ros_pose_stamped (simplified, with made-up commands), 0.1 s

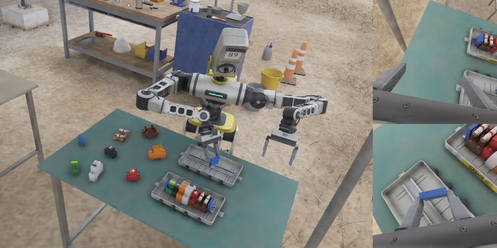R 418 63 90, 39 42 -82, 74 -68 1, 47. L 431 338 187, 64 -9 -77, -14 -99 0, 110. Base. Camera 1573 79 1067, -81 -12 -58, -23 97 12
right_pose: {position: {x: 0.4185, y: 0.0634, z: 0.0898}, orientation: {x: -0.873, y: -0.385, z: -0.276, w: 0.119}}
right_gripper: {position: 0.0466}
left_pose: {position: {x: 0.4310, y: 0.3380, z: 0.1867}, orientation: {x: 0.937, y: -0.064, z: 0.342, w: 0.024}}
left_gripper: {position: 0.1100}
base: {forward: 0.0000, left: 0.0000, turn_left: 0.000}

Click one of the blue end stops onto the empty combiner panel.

right_pose: {position: {x: 0.4087, y: 0.0894, z: 0.0893}, orientation: {x: -0.838, y: -0.455, z: -0.265, w: 0.143}}
right_gripper: {position: 0.0366}
left_pose: {position: {x: 0.4310, y: 0.3383, z: 0.1867}, orientation: {x: 0.937, y: -0.064, z: 0.342, w: 0.024}}
